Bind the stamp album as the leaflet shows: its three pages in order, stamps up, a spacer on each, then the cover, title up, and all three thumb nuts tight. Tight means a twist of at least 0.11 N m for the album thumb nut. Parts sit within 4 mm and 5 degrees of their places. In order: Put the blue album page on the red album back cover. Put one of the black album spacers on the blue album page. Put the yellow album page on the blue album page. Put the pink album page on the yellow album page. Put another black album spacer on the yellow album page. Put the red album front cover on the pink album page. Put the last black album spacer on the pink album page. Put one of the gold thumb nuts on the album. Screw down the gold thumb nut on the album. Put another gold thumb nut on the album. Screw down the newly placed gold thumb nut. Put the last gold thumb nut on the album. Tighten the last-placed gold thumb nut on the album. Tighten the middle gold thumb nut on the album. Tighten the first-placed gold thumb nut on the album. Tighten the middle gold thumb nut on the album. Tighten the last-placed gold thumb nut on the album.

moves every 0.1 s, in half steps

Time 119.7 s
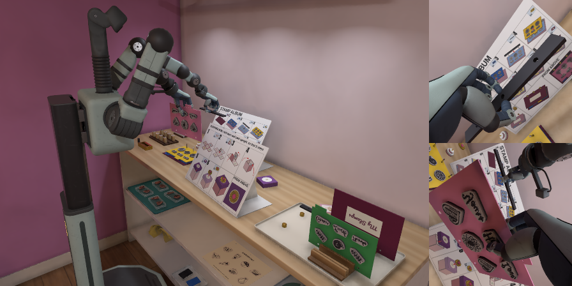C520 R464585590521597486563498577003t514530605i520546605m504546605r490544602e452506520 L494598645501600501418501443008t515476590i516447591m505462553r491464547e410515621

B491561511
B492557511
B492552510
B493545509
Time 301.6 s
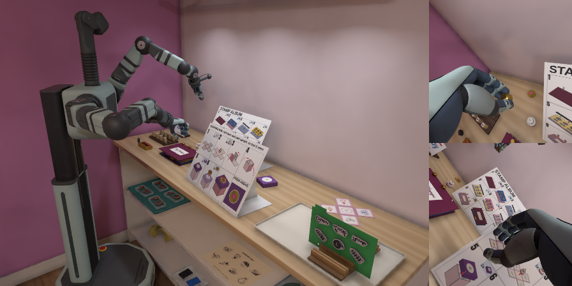C520 R460610590521594527558465574025t513521604i518559605m503558605r490558602e420570491 L482588690529595510516506401009t512468605i518446606m503446607r492466556e411514652

Rt531519495i504534497m500523504r498514502
Rt542535482i509552484m501551495r496532500
Rt534543471i509547476m502561480r493554484
Rt513538472i507529477m502547474r493549476
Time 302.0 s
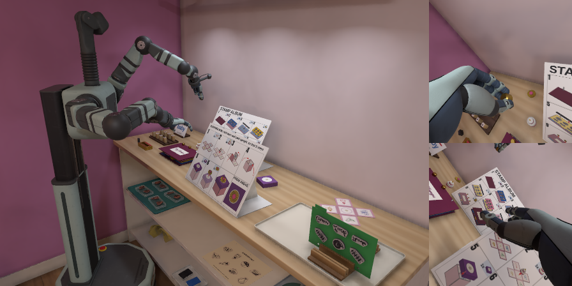C520 R460610590521594527558465574045t559558584i527614588m504617597r484603597e420570491 L482588690529595510516506401009t512468605i518446606m503446607r492466556e411514652

Rt503520484m501523481r496527482
Rt501508493i502506492m500509490r498513487
Rt499503498
hold
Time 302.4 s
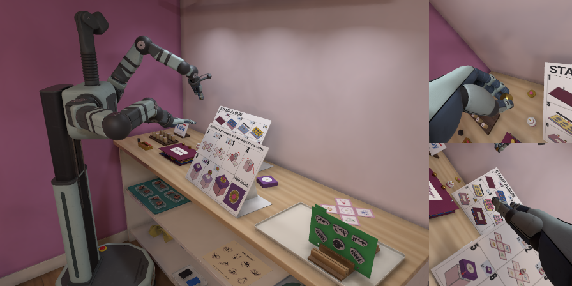C520 R460610590521594527558465574041t559573573i529620582m505632582r481624579e420570491 L482588690529595510516506401009t512468605i518446606m503446607r492466556e411514652

R497502502i500503496 L497504502
R497514512498500501500 L493520508494496499500
R495528526498498504500 L488540514489492498500
R497546545496498505500 L485564516483488498500
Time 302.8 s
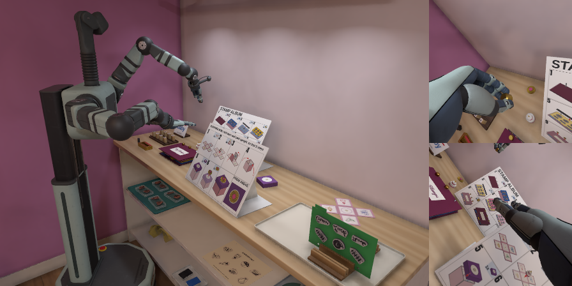C520 R460614594519594527558467574041t558574573i529621580m505632582r481624578e422571493 L481593692529595506520501402009t512468605i518446606m503446607r492466556e412515655

R495560559496498505500 L485582514482482499500
R486568568496498505500 L486596501482476503500
R477570573498498504500e542550566 L488600487485474506500
R471572575498500504500e538556574 L483598475486474508500
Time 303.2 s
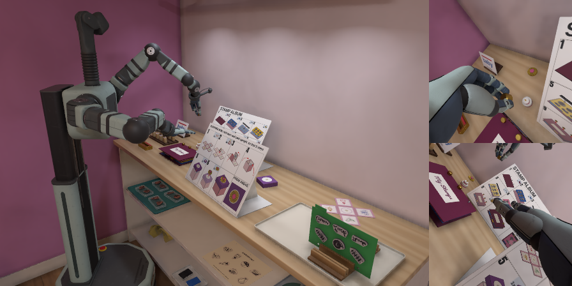C520 R457629608515596525559471576041t558574573i529621580m505632582r481624578e432578505 L478614691526597500537490407009t512468605i518446606m503446607r492466556e420523661

R465570577 L481596469487476510500
R462566579497502500500 L479592463487476512500
R460564583496502501500 L477590457488478514500
R458560584496502501500e515550596 L482584446492482516500
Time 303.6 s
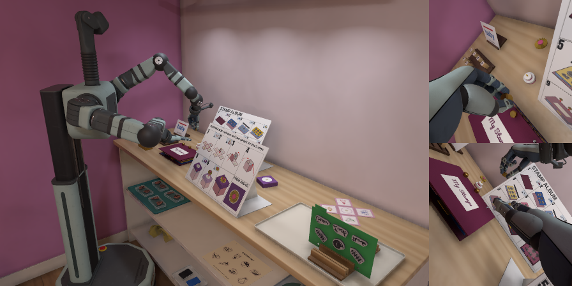C520 R449643626514597522560474575041t558574573i529621580m505632582r481624578e438589524 L474634683517598495553487416009t512468605i518446606m503446607r492466556e429535661

R454558582494502502500e507552598 L487576437496484518500
R449554579494504502500e499548601 L498560428501488522500
R446550578492504503500e491542604 L506548428507490522500
R447546575492506503500e482540602 L505538444508494517500
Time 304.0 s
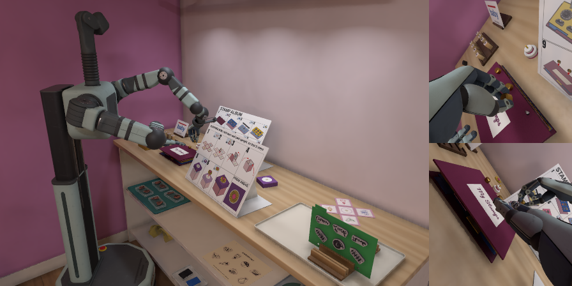C520 R439655643512598517563480575041t558574573i529621580m505632582r481624578e438599545 L474646669502600499561497421009t512468605i518446606m503446607r492466556e437551648

R452546566491506502500e476534594 L502530466
R467550543e482522556 L500516487501500502500
R485550519
R498538501
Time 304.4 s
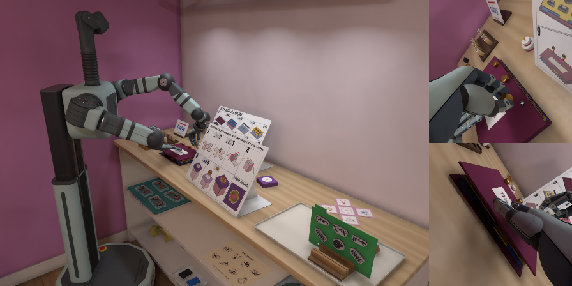C520 R434665651512598513565483574041t558574573i529621580m505632582r481624578e435604558 L474650666500600499561499421009t512468605i518446606m503446607r492466556e438558642

R502526496
R500522497
R499520498
hold
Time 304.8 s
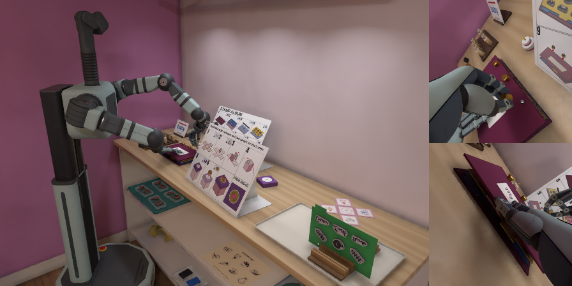C520 R434669651512598515565481574040t558575570i528622579m505633580r481625578e435604559 L474649666500600500561499421009t512468605i518446606m503446607r492466556e438558642

hold
R499510496t499498503m500498502
Ri501501499
Rt499497504m500498503 L497498500
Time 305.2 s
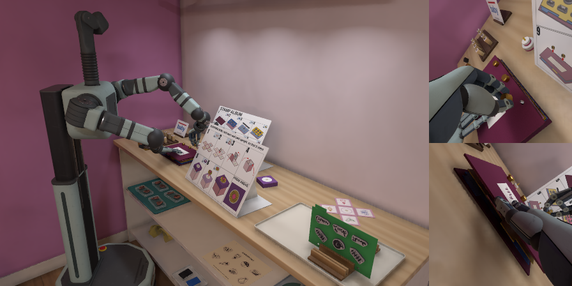C520 R434669651512598516565481574040t558575570i529623578m504633580r481625578e435603559 L474649666500600500561499421009t512468605i518446606m503446607r492466556e438558642

Rr499499500
Rt499497505m501497504 L501506502501498504500
L508522501502498509500
Rt499496505i500500501 L510530500500500510500
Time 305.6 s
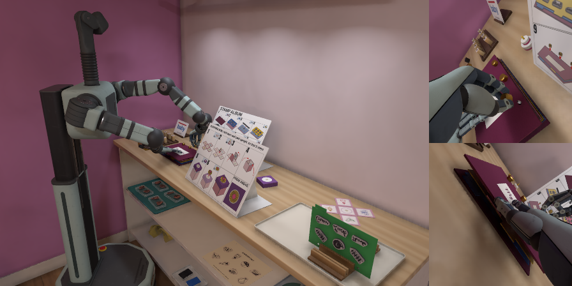C520 R434669651512598516565480574040t558575571i529623577m504633581r480624578e435603559 L475652666496600500562503421009t512468605i518446606m503446607r492466556e439563640

Rm501497504 L507528500499502508500
Rt499495505r500501500 L501520502
Rt499496506 L494514502
L494510502
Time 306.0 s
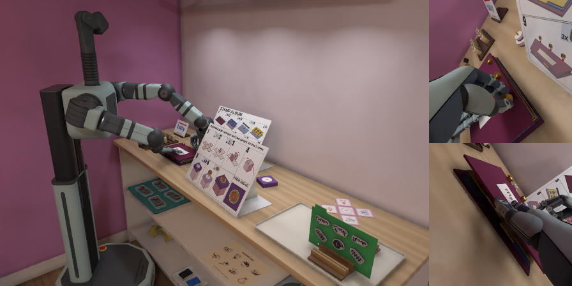C520 R434668651512598516565480574040t558574572i529622579m505632582r480625578e435603559 L475656666493600500561504421009t512468605i518446606m503446607r492466556e439570638

Rt499496505m501497504 L496510501
L497510500
hold
Rt500495505 L496500501t498498499
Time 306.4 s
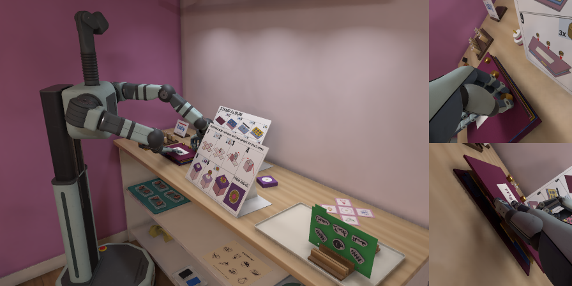C520 R434669651512598516565480574042t558573573i529622579m505632581r480625578e435603559 L476658666494600500561504421009t512468605i518446606m503447607r492466556e439571638

Lt498497498
Ri499500499 Lt498495498
Rt500502498r501499501 L496500498500518500500t498493497m501505498
Rt500504496m500495506 L498500497500544500500t499489496
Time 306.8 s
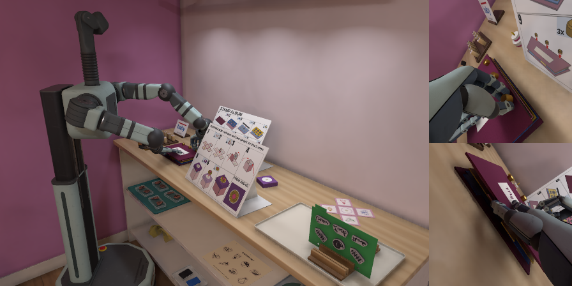C520 R434669651513598515565480574046t557570577i529623578m505633580r480625578e435603559 L475658667493600500558504418010t511471605i518448606m503448606r492466556e439570638

Ri499500499 L496500495500570500500t500485496m501504499
Rm500495507 L494498495500586500500
Rt499503498i499500499 L494498495499596498500
Rt499503498i499500499m500494508r500499502 L493500498499602498500t499496499
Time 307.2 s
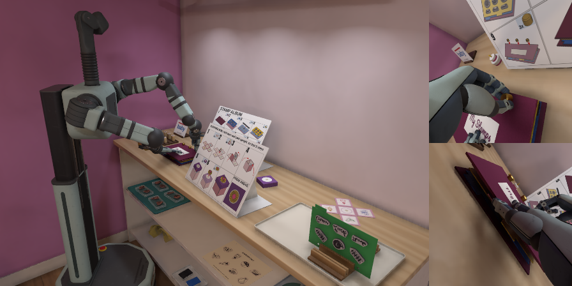C520 R434669650513598515564480574043t559572574i529623578m505633580r481625578e435603559 L475658666495600504494503400009t511469605i518447606m503447607r492466556e437556639

Rt499503498i499500499 L492500499498602497500t499494498
Ri499500498m500494508 L492500499496598498500t499493497
Ri499500498m500493508 L493502500496592498500
Rt496504498i500501497 L493502500494586499500t498491497
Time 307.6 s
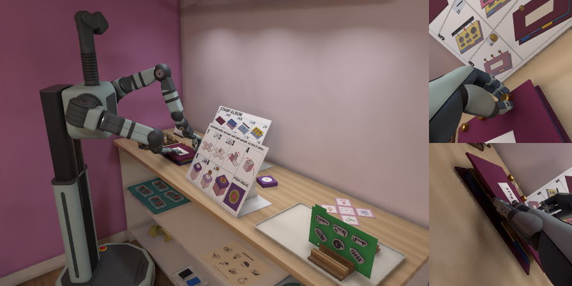C520 R434669651513598515564480574042t559573573i529623578m505633581r481624578e435603559 L474658666499600503432502427010t511470605i518447606m503447607r492466556e434546641

Ri500501496 L493500500496580501500t499488496
Ri500502496m500493508 L494500502496574501500e495484546
Rt497502498i500502495m500492509 L494500502497570500500
Rt499501499i500502495r500498502 L494500502498566501500
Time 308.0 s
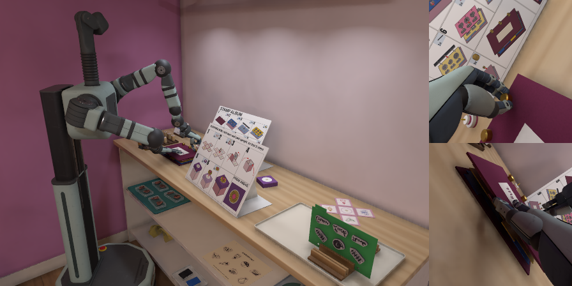C520 R434669651513598515564480574042t558573572i529624576m505633580r480625578e435603559 L473658666500600501404500471009t510469604i518447606m503446607r492466556e433542650

Rt498501499i500502495m500492510 L497502502498564501500
Ri500499500 L497500502500566500500
Rt497502499i500499502r501498502 L497500502500568500500
Rm500491511 L498502504501570502500
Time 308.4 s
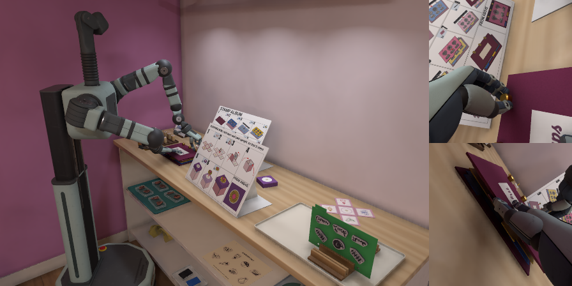C520 R434669651513598515564480574043t558573573i529623577m505633581r481624578e435603559 L473658666500600501402500518009t510469604i518447606m503446607r492466556e433543662

Rr501499502 L498500504500574503500
Ri500499501 L498500504498580501500t499497499
Rt499502499 L501500504500586500500t500495499
Rm500491511 L501500504500592500500t501492498
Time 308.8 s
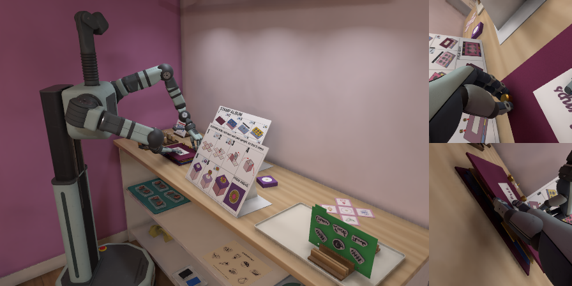C520 R434669651513598515564480574043t559573573i529623577m505633581r481624579e435603559 L473658667500600500429500570010t510471605i518448606m503448607r492466556e433549670

Rt498503499 L501500504500598500500t502487497
Ri501499502m500490511 L501500504500602500500t502484496
Rt497503499 L502500503500604500500t502483495m501504499
Rr500499501 L502500499501604502500
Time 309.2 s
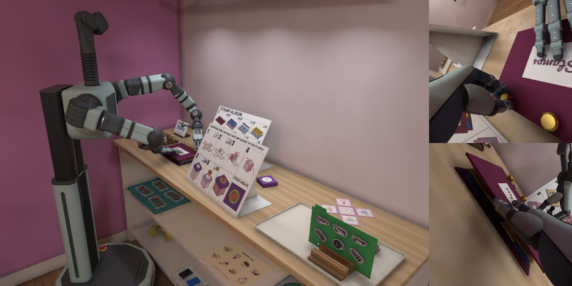C520 R434669651514598515564480574042t559573573i529623578m505632581r481624579e435603559 L474658668500600500495500600009t511469605i518447606m503447607r492466556e435562676

Rt496503499 L502500496500600500500e492596536
L503500498502592499500e488588534
Rm501490511 L503498500502586499500t499496498e493570510
Rt496504498 L502498499503588500500t498497498
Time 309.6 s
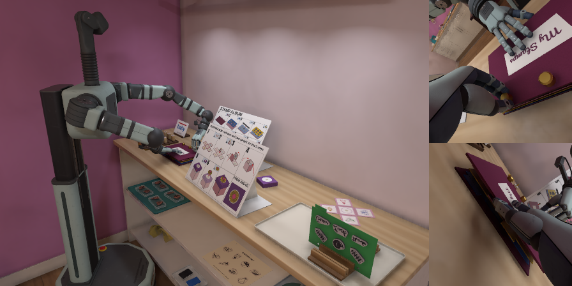C520 R434669651514598515564480574042t558573573i529623578m505632581r481624579e435603559 L474658668500600500559500580010t511469605i518446606m504446607r492466556e434579681

L502498496501588502500t498499498
L502498496500580500500t498497498
Ri500498501r500500501 L499496496500564500500t499494497
L499496496500536500500t501489497
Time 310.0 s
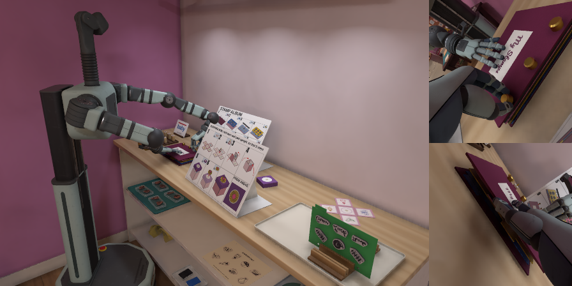C520 R434669651513598515564480574041t558573573i529622578m505632581r481624579e435604559 L475658667500600500592501539011t510471604i518448606m504447607r492466556e435587674

hold
Ri499499502 L500496497502502499500
Rt495504499i499498503
hold
Ri500499502m501490512 Lt500493498i499505499m500504499
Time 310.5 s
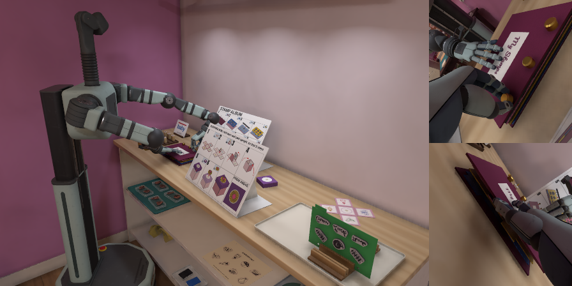C520 R434669651513598515564480574041t558573573i529622578m505632581r481624579e435604559 L475658667500600500593500537010t510470605i518447606m504447607r492466556e436587672

L499498498500498500500t500498500i500502500m500501500
Rm501489512r501500500 Lt500501500i500500499m500499500
Rt496504498 L496498498i500500499
Ri500499501r500500499 L493498498500494500500t500501500i499499500
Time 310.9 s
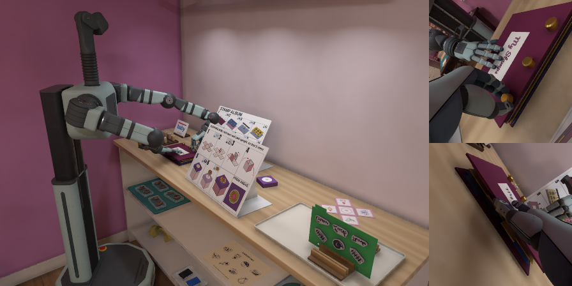C520 R434669651513598515564480574041t558573573i529623579m504632582r481624579e435604559 L475658667500600500593500538013t510471605i518446606m504445607r492466556e436587672

L493498498500470500500t500501500m500499500
L493498498500444500500t500503500i499497500m500496500
L494498499500422500500t501508499i500494499m500494499
L496498498500412500500t502511499i502493499m501494498
